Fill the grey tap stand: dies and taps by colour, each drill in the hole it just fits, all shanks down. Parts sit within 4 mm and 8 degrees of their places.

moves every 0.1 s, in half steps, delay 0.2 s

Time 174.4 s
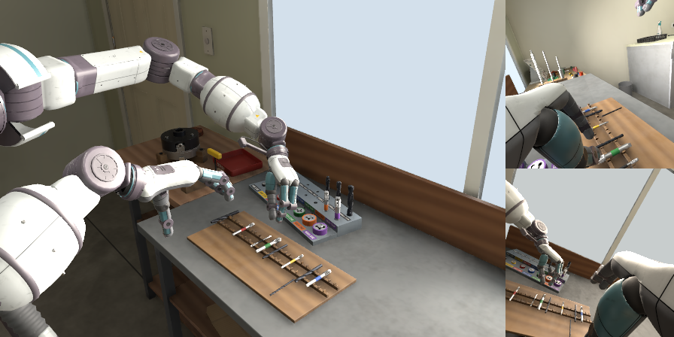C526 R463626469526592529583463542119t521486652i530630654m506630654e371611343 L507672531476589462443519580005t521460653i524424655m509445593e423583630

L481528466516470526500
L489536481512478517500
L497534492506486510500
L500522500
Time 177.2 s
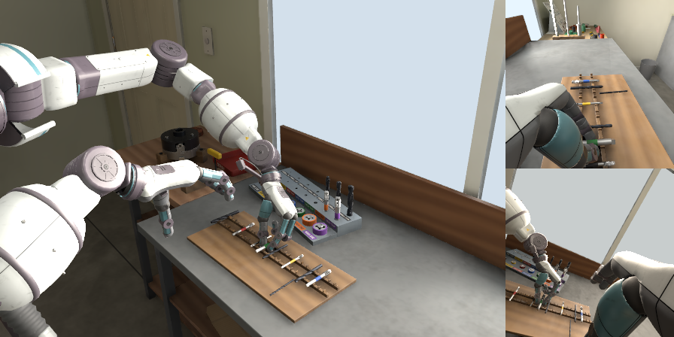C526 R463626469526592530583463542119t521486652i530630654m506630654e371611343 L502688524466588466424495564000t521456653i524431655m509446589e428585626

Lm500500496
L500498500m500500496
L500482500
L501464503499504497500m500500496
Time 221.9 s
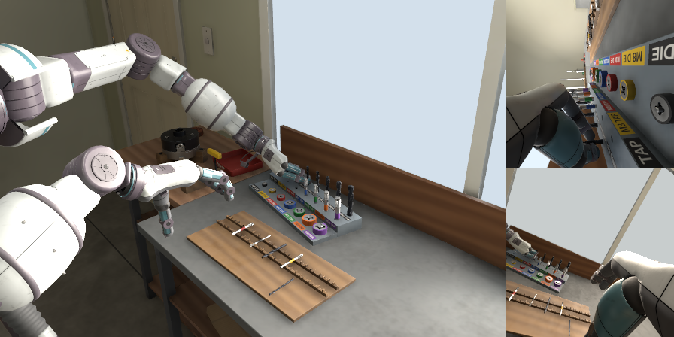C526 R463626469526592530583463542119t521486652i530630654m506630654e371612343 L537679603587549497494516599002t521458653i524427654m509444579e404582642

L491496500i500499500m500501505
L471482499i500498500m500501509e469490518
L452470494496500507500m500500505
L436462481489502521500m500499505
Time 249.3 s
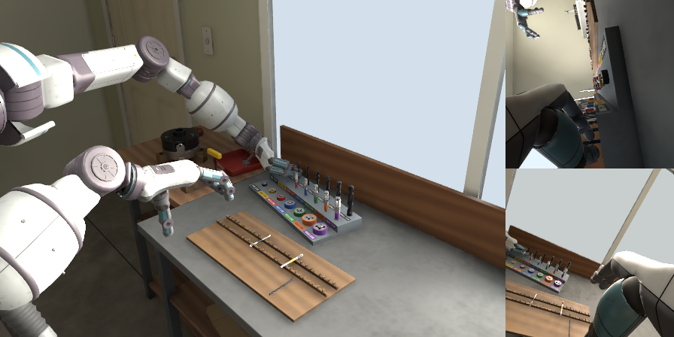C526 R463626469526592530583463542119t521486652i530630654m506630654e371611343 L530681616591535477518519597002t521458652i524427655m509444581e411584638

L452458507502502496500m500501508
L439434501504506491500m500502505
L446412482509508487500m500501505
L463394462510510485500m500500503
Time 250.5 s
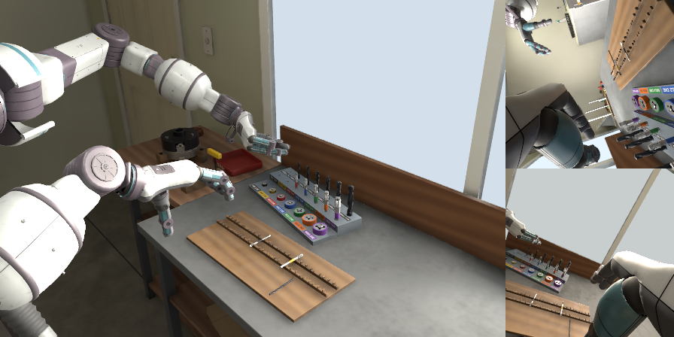C526 R463626469526592530583463542119t521486652i530630654m506630654e371611343 L517643578593531480519506598003t521459653i524425655m509446593e379574651

L501496373492480525500
L499498403493484523500
L498500432494486521500
L498500441493488519500
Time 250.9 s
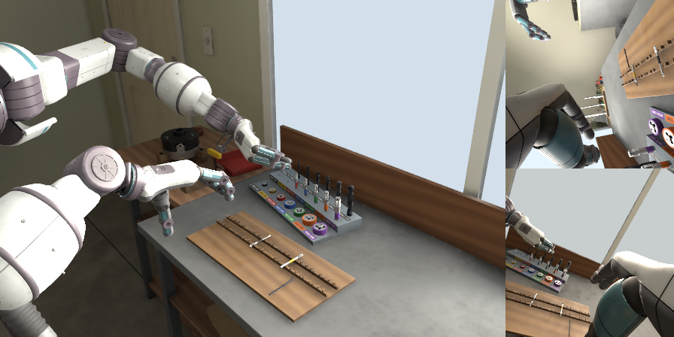C526 R463627469526592530583463542119t521486652i530630654m506630654e371611343 L517643554589544490505513599003t521459653i524425655m509446593e387579649

L501500440494488517500
L502506419492482525500e560514478
L505510395488474538500e600486460
L507522378485466548500
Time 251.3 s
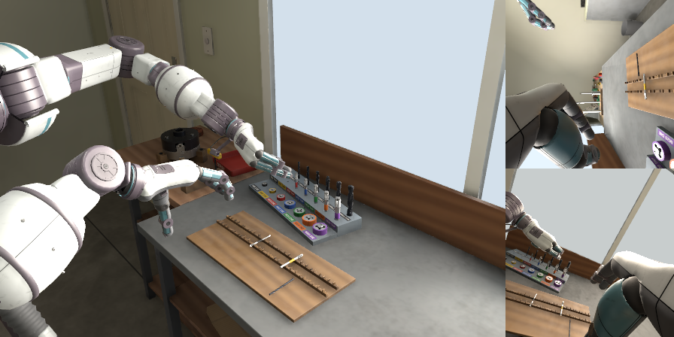C526 R463626469527592529583463542119t521486652i530630654m506630654e371611343 L516644541582557496492517598003t521459653i524425655m509446593e395583646

L508536381482462554500
L506552398481462556500
L506566420481462556500
L507576441483462556500e596478423
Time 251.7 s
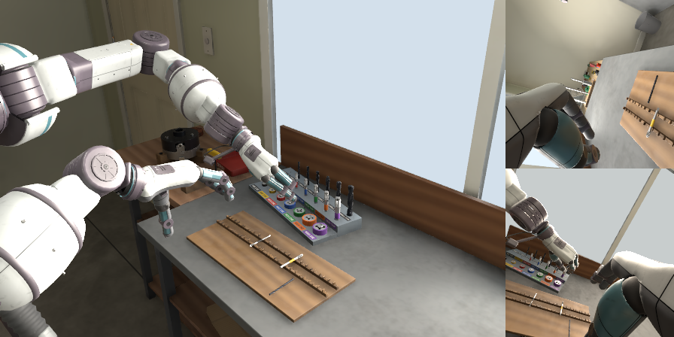C526 R463627469526592529583463542119t521486652i530630654m506630654e371611343 L517652518556583505461521590003t521459653i524425655m509446593e421577632

L508578453482462558500e584480426
L512574463482464554500e569486434
L509570473483470547500
L507562486487478536500
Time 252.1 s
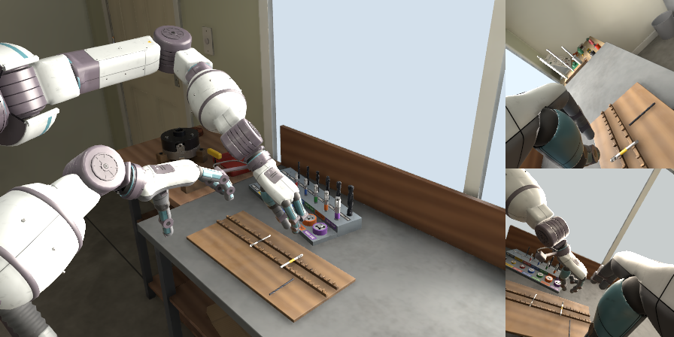C526 R463626469527592529583463542119t521486652i530630654m506630654e371611343 L517668507518598504433509574003t521459653i524425655m509446593e438573617

L504552496491486522500
L500538500497492510500
L500516500
L498502499500500500500
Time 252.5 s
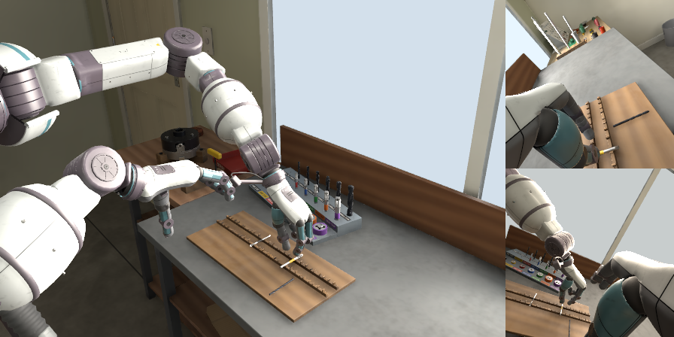C526 R463626469526592529583463542119t521486652i530630654m506630654e371611343 L517680505499600498424500564003t521459653i524425655m509446593e444575611

hold
L500500500
hold
L500508500
L499518502
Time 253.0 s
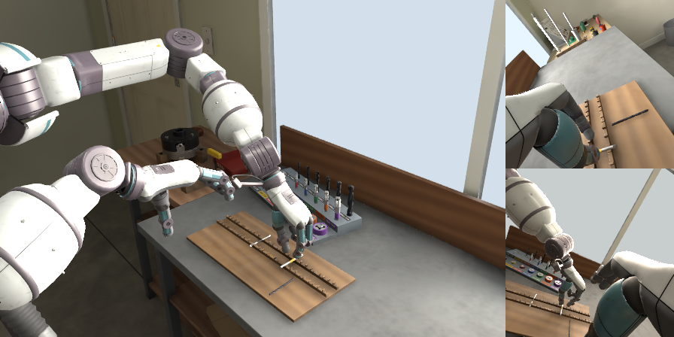C526 R463626469527592530583463542119t521486652i530630654m506630654e371611343 L517680505499600498424500565003t521459653i524425655m509446593e444575611

L498528504
L501532503
L499530502498500499500
L500522500
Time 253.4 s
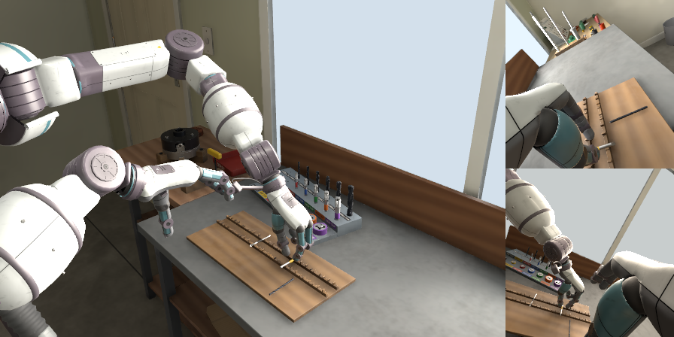C526 R463626469526592529583463542119t521486652i530630654m506630654e371611343 L517684505499600498424500565003t521459653i524425655m509446593e445577610

L499514502
L500506500e505494494
L500502500e504492496
Le500500500
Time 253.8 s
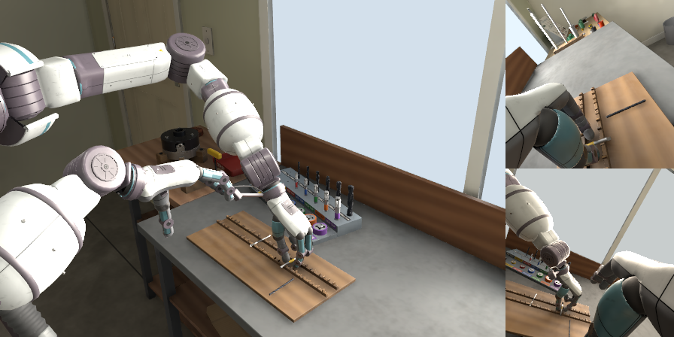C526 R463626469526592529583463542119t521486652i530630654m506630654e371611343 L517688505499600497424501565003t521459653i524425655m509446593e445578609

Lt500496500i500502501
Lt500494500i500504501
Li500505500
Lt500499500i501507500
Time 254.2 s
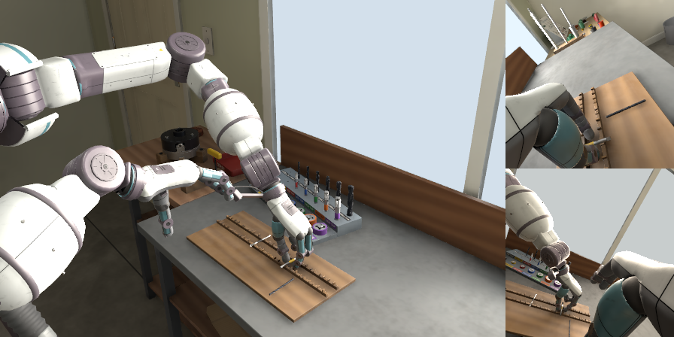C526 R463626469526592530583463542119t521486652i530630654m506630654e371611343 L517688505499600497424501565000t521457654i524426656m509446593e445578609

Lt501497499i501506499
Lt501492497i501509497m500500498
Lt501487496i502512495m500501496
Lt502484495i503513495
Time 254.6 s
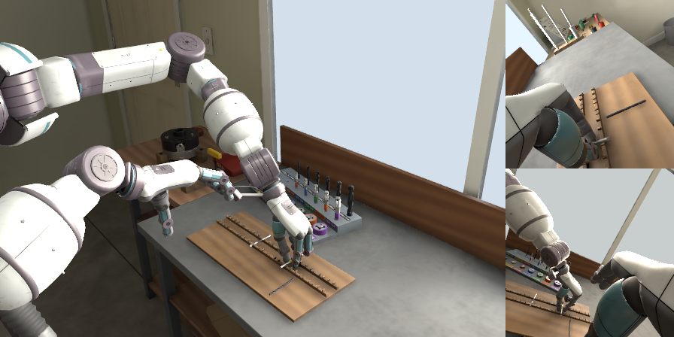C526 R463626469526592530583463542119t521486652i530630654m506630654e371611343 L517688505499600497424501565000t521455654i525432655m509446593e445578609

Li502512495m500500496
Lm500500496
Lm500500496
L502502501497500505500m500500496
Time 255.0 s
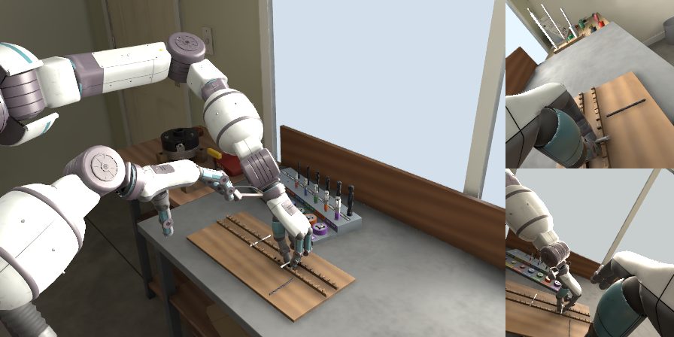C526 R463626469527592530583463542119t521486652i530630654m506630654e371611343 L517688505499600497424501565000t521453653i525433654m509446588e445578609

L504502502488500514500
L504500504482500522500m500500496e500498500
L507500504480500526500e499514502
L509502504478500527500t502487496m500500497e496532504
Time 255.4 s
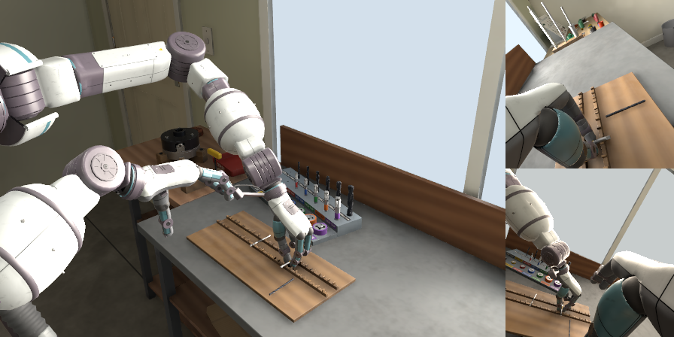C526 R463626469527592530583463542119t521486652i530630654m506630654e371611343 L517688505493599492424499565000t521453653i525433654m509446584e446577609

L507502504478500527500m500499498e492544507
L507502504478500527500
L505506503477500529500
L505506503473500531500m500499499
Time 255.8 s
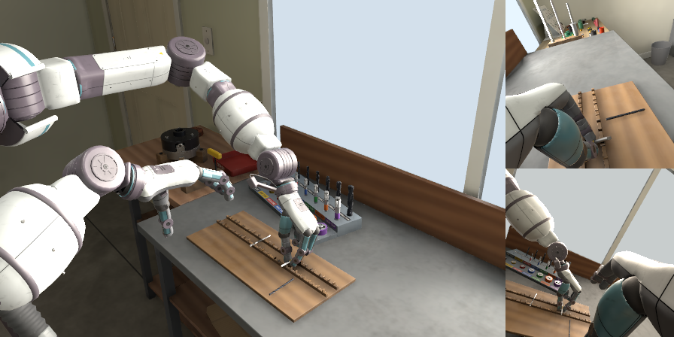C526 R463626469527592529583463542119t521486652i530630654m506630654e371611343 L517688506472593477425494566000t521453653i525433654m509445580e445584610

L507508504467498539500
L509508504464498545500
L505506503473500531500
L503500499
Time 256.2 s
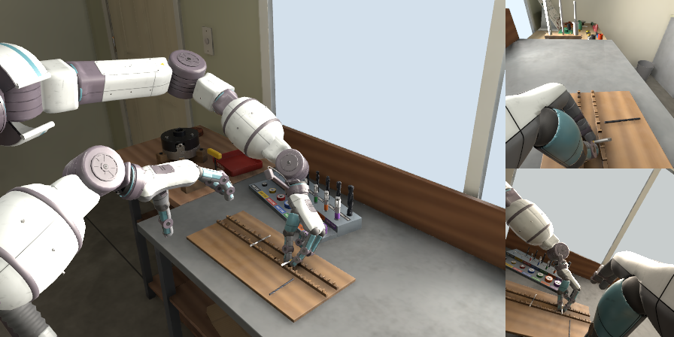C526 R463626469527592529583463542119t521486652i530630654m506630654e371611342 L518688506454580461426490567000t521453653i525433654m509444579e445595607

L498484499
L496466498503500499500
L495450506507502486500
L495444520515504470500
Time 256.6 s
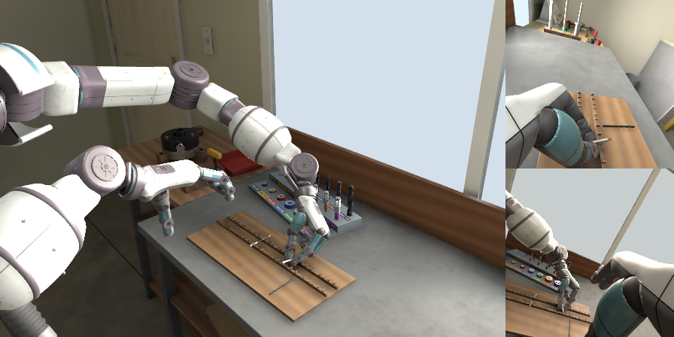C526 R463626469526592530583463542119t521486652i530630654m506630654e371611343 L518686506446571455427488568000t521453653i525433654m509444579e445597607

L494448535522506455500
L491456545529508445500
L490468551531510442500
L491476554531512442500
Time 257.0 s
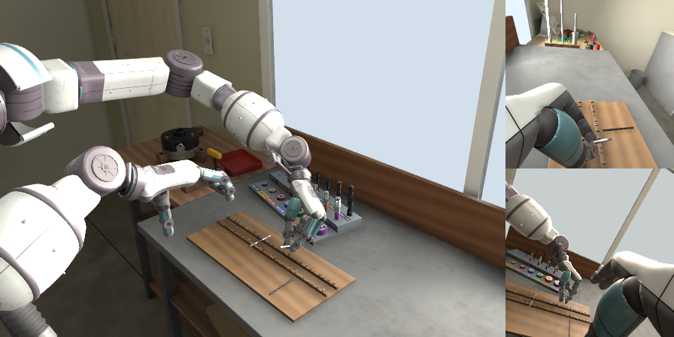C526 R463626469526592530583463542119t521486652i530630654m506630654e371611342 L518676513469590469428499569000t521453653i525433654m509444579e437587617

L492484556530512444500
L493486559529514445500
L493490564531516446500t503486495i502511496
L495492569533518447500
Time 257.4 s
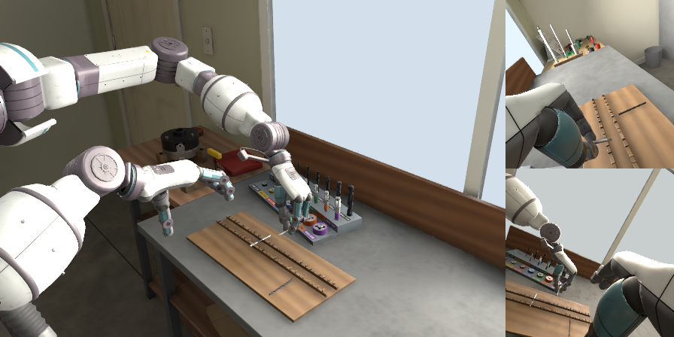C526 R463626469526592530583463542119t521486652i530630654m506630654e371611342 L517672525506599490436511576000t521453653i525433654m509444579e426582628

L495494573533520447500
L496496581533522447500
L497498588533522447500
L498498595529524450500
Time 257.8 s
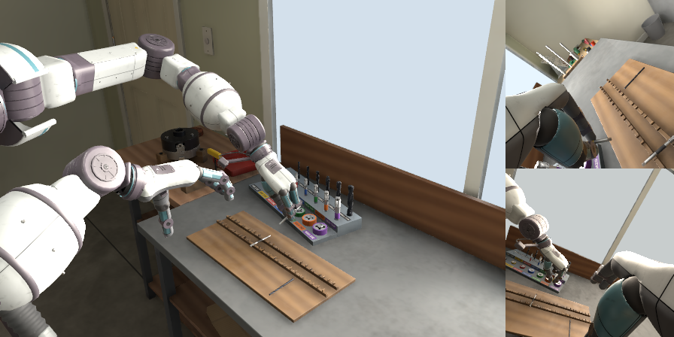C526 R463626469526592530583463542119t521486652i530630654m506630654e371611342 L518670538537592507450514585000t521452653i525433654m509444579e413581637

L498496597528526453500
Re500500500 L499496609525530459500e417500537
L501494623520536461500
L502496640513540464500
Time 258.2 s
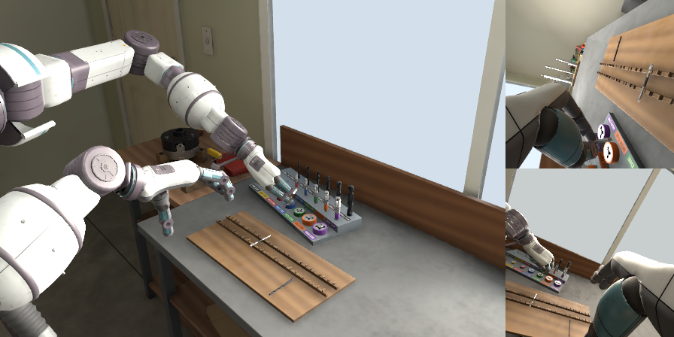C526 R463626469526592530583463542119t521486652i530630654m506630654e371611342 L518668558568572515469509595000t521452653i525433654m509444579e398579644

L500500649507542472500e420520525
L505500643497540479500e455512514
Re500502500 L509504634490536484500e487512503
L509512616487532489500
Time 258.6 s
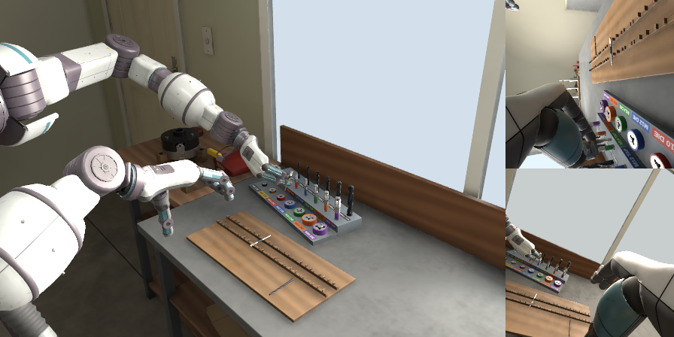C526 R463626469527592530583463542119t521486652i530630654m506630654e371611343 L519667585584554499498505600000t521452653i525432654m509444579e382583650

L511514595485526495500
L507520571487518498500e559488485
L508520546489510499500e563482482
L507518526493506501500e548486484
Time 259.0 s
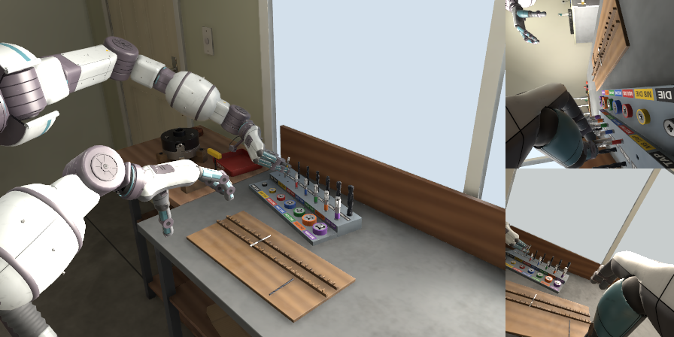C526 R463626469527592529583463542119t521486652i530630654m506630654e371611343 L520670608585547474522515596000t521452653i525432654m509444579e388584648

L505514512e532494489
L503510504
hold
hold
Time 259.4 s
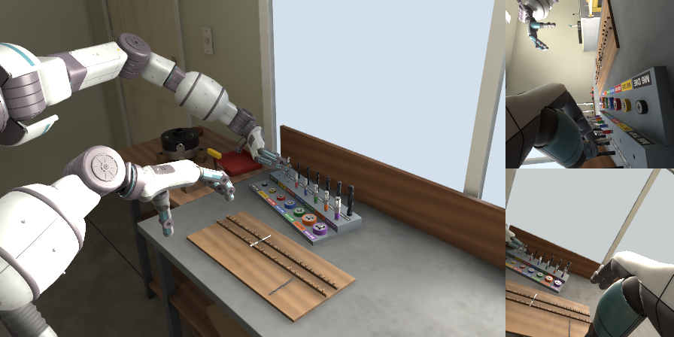C526 R463626469526592529583463542119t521486652i530630654m506630654e371611343 L520673611583546469525518595000t521452653i525432654m509444579e396582645

hold
Lt504487496
hold
hold
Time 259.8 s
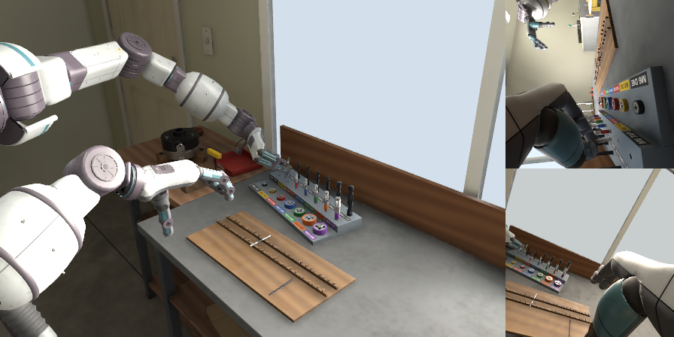C526 R463626469526592530583463542119t521486652i530630654m506630654e371611343 L520673611584546470524518595000t521452653i525433654m509444579e396582645

L500506500496504494500
L499510502493508487500
L501512503492510485500
L503510504493508483500
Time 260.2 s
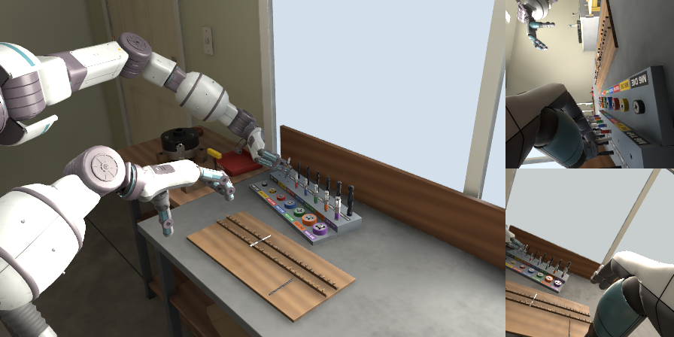C526 R463626469527592529583463542119t521486652i530630654m506630654e371611343 L520673611584543468526519595000t521453653i525433654m509444579e399582644

L503510504493508483500
L501510503494508486500
L499506502496506491500
L500504500
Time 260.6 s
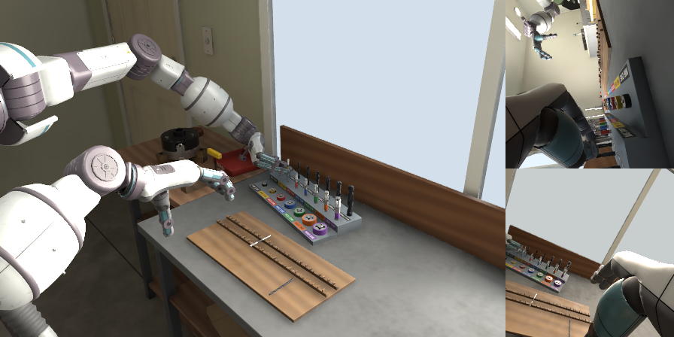C526 R463626469526592529583463542119t521486652i530630654m506630654e371611343 L521675611586531460535521591000t522453653i525433654m509444579e407583640

hold
hold
hold
hold
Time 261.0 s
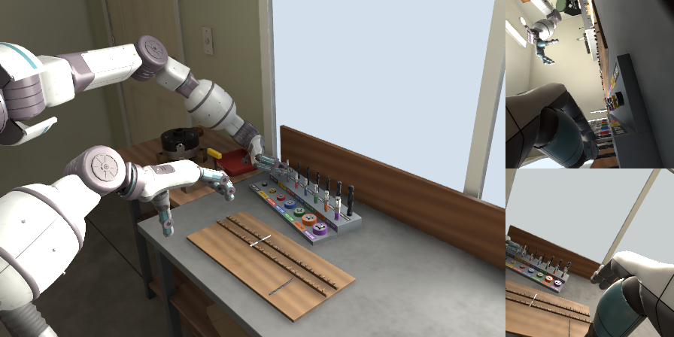C526 R463626469527592529583463542119t521486652i530630654m506630654e371611343 L521676611586529458537521591000t522453653i525433654m509444579e409583639

L500500500501500498500
hold
L497500501503500499500
hold
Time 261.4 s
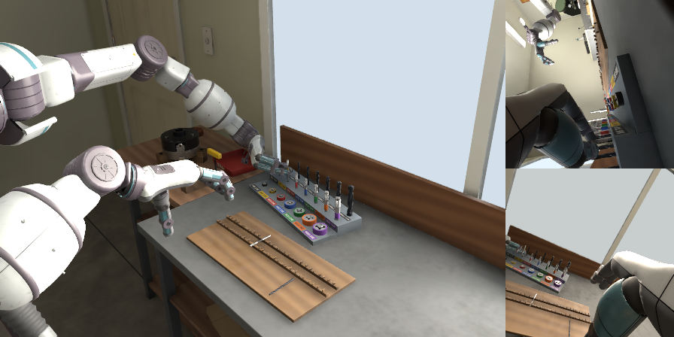C526 R463626469526592530583463542119t521486652i530630654m506630654e371611343 L521675611586528458537520591000t522453653i525433654m509444579e409583639

L498498499503500499500
hold
hold
L500502500
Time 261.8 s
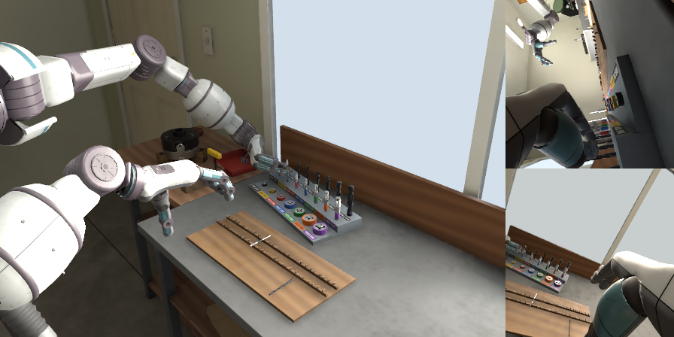C526 R463626469526592530583463542119t521486652i530630654m506630654e371611343 L520675611587528459537519591000t522453653i525433654m509444579e408583640

L500504500
L500504500
L500504500
L500504500
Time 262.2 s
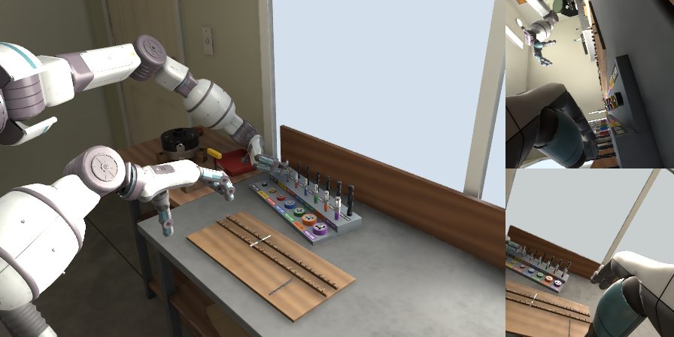C526 R463626469526592530583463542119t521486652i530630654m506630654e371611343 L520676611587528459537519591000t522453653i525433654m509444579e408583639

hold
L500504500
L500508500502500501500
L500510500504500502500
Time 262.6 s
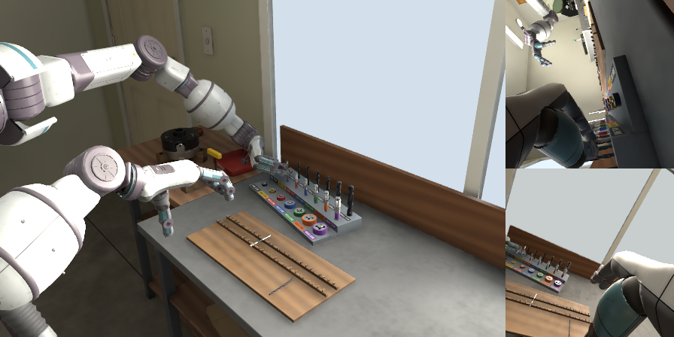C526 R463626469526592530583463542119t521486652i530630654m506630654e371611343 L520677611587528459537519591000t521453653i525433654m509444579e409583639

L500510500503500504500
L500510500503500504500
L500510500504500504500
L500510500
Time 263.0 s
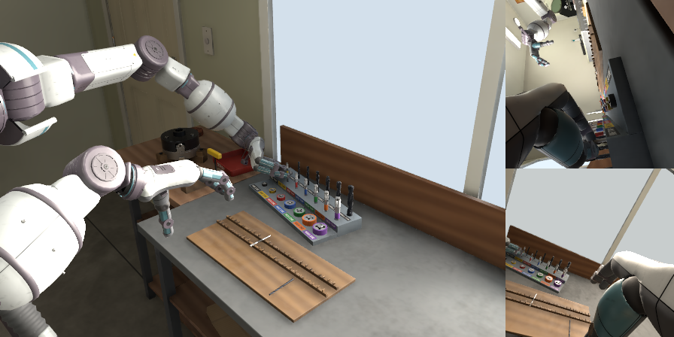C526 R463626469526592530583463542119t521486652i530630654m506630654e371611343 L520679611586531459537518591000t521453653i525433654m509444579e410584638

L500508500504500502500
L500510500504500504500
L500510500504500504500
L500508500
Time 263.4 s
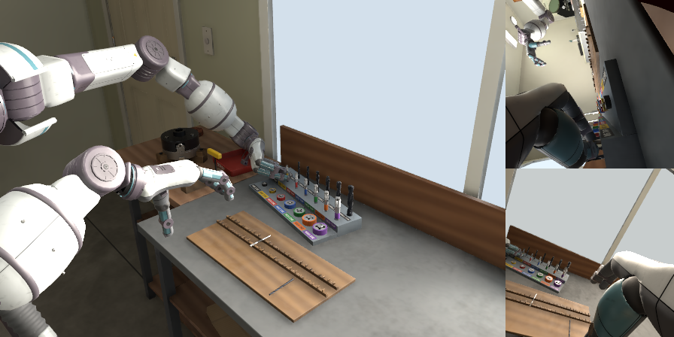C526 R463626469526592530583463542119t521486652i530630654m506630654e371611343 L520681611585534460537516592000t522453653i525433654m509444579e410584638

hold
hold
hold
Lt502489497i501508498
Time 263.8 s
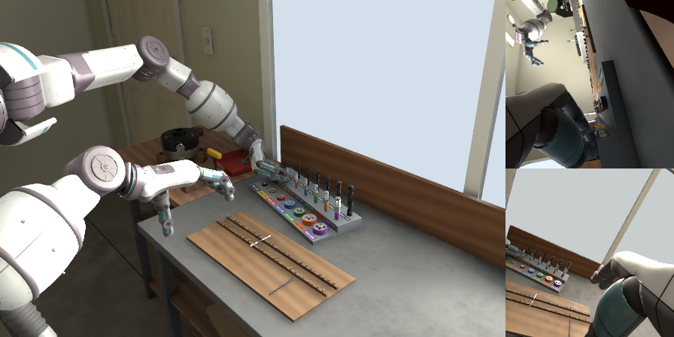C526 R463626469526592530583463542119t521486652i530630654m506630654e371611343 L520682611585535461536515592000t522453653i525433654m509444579e411584638

Lt501496499i500503499
Lt500501500i500500499
Li500500499
Lt500501500
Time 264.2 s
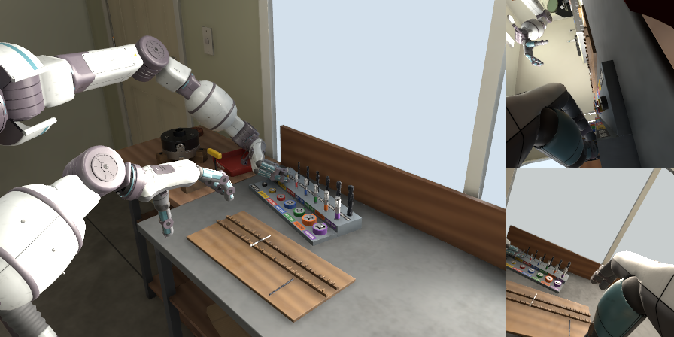C526 R463626469526592530583463542119t521486652i530630654m506630654e371611343 L520682611585535461536515592000t521453653i525431655m509444579e410584638

Lt500501500i500499500
Lt501503500i500497500
Lt501504499i500496500
Lm500500501
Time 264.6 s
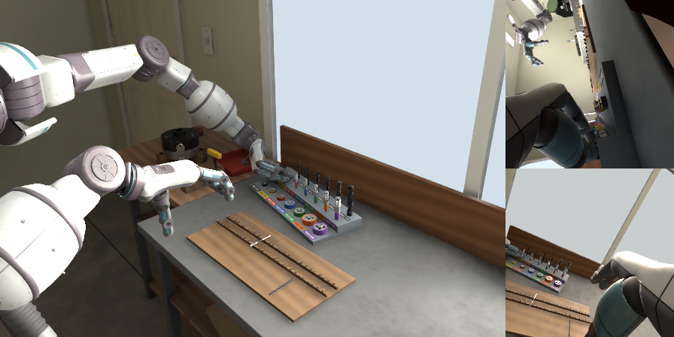C526 R463626469526592530583463542119t521486652i530630654m506630654e371611343 L520682611585535461536515592000t521456653i525430654m509444579e410584638

Lt500502500m500499504
L496498500i499498501m500500506
L480486508m500504507
L460472518m500502508
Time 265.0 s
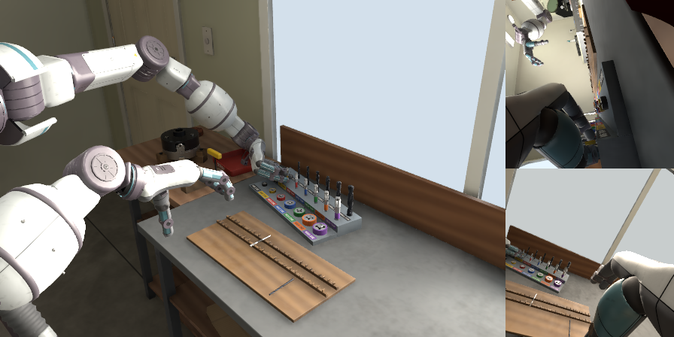C526 R463626469526592530583463542119t521486652i530630654m506630654e371611343 L520682611585535460536515592003t522459653i524426654m509444582e410584638

Re500500500 L445456526m500499505e421478539
L442446527m500498505e421470537
Re498498499 L456446521m500500503e436468526
L477452511
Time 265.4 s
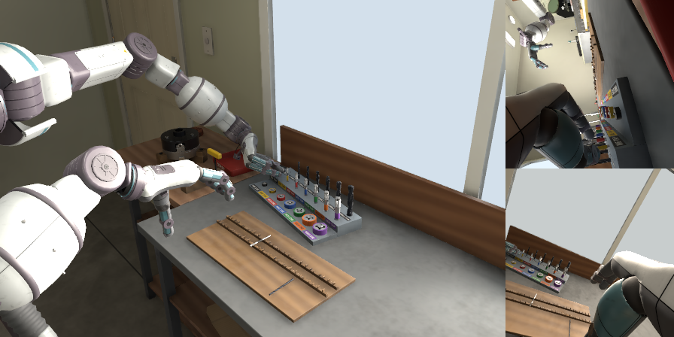C526 R463626469527592530583463542119t521486652i530630654m506630654e371611343 L509673616585535461536515592004t522459653i524425655m509445591e396580645

L494478499
L502492501
Lm499500501
hold
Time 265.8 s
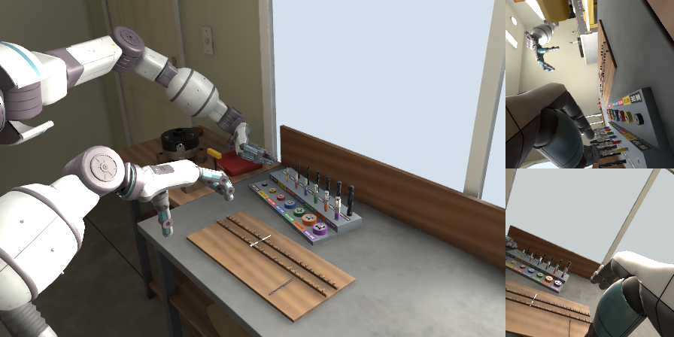C526 R463626469526592530583463542119t521486652i530630654m506630654e371611343 L508668616585535461536515592003t522459653i524425655m509446592e390577647

hold
hold
Li500499500
Lt499506502i499492502
